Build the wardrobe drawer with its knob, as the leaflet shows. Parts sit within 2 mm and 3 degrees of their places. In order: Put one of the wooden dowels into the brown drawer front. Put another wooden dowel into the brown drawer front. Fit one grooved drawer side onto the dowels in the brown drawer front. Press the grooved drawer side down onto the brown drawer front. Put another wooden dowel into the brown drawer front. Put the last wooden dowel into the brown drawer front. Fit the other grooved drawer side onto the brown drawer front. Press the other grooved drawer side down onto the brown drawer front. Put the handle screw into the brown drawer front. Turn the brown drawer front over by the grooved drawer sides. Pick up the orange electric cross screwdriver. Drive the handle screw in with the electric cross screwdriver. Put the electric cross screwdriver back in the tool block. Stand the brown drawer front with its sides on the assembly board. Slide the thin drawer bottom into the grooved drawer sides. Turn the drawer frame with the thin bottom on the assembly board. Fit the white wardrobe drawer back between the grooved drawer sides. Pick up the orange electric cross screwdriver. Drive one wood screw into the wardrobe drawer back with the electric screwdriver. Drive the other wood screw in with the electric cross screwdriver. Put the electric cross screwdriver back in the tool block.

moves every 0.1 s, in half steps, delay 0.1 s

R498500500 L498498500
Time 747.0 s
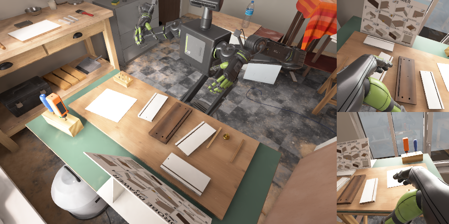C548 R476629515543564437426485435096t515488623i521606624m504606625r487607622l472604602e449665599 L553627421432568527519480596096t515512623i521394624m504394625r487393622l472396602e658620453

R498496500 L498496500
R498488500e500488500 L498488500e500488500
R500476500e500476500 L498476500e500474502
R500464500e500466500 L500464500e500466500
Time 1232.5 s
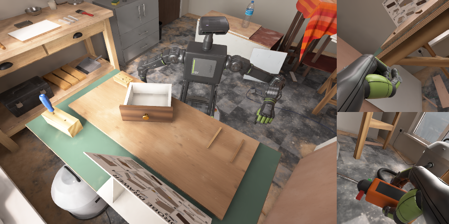C548 R465826558524591465493466406036t515521624i524572626m506572625r490543556l478542551e453721580 L633706414477587456541550576000t535435602i521458564m505460564r490463559l478462554e698701510

R480476486500494500500
R478474482500490500500
R476474478500488500500
R476472476500488500500
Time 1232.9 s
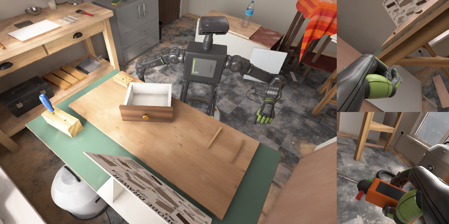C548 R461822556525591467498466406036t515521624i524572626m506572625r490543556l478542551e449716579 L633706414477587456541550576000t535435602i521458564m505460564r490463559l478462554e698701510

R476472476500488498500
R476472478502488498500
R476472478500490500500
R478474478500490500500
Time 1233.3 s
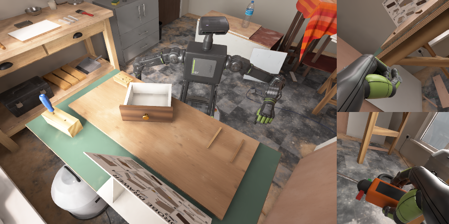C548 R456816551528591469507466406036t515521624i524572626m506572625r490543556l478542551e446710576 L633706414477587456541550576000t535435602i521458564m505460564r490463559l478462554e698701510

R484480484500492500500
R490486490500496500500
R496492494500498500500
hold
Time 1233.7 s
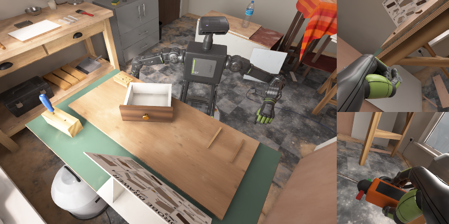C548 R452812547530591471512466407036t515521624i524572626m506572625r490543556l478542551e444706575 L633706414477587456541550576000t535435602i521458564m505460564r490463559l478462554e698701510

R498496500
hold
hold
hold
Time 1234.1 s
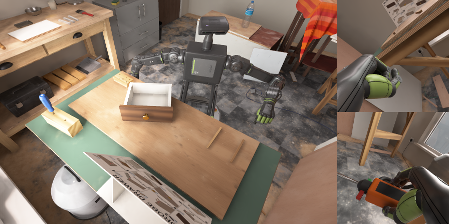C548 R452812547530591471513466407036t515521624i524572626m506572625r490543556l478542551e444706575 L633706414477587456541550576000t535435602i521458564m505460564r490463559l478462554e698701510

L502498498
R502490500 L502494498
R502482498e498482496 L500486498e500484498
R500474498e500476496 L500478498e500476500
R498468498e502470498 L500472498e500470500
